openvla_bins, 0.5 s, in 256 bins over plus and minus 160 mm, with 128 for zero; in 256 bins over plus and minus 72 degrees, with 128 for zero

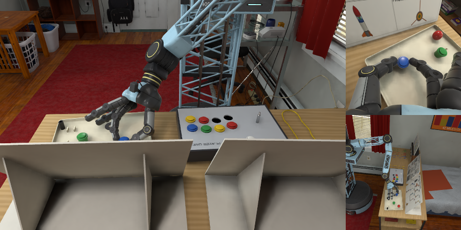R -143 68 759, -40 91 -13, -88 -34 32, 30, tips 0 -28 176, 30 123 158, 0 25 179, -30 124 158. Camera 537, 0 -81 -59

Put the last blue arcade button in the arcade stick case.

151 88 107 128 121 123 23 128 132 128 128 122 133 128 126 128 128 123 132
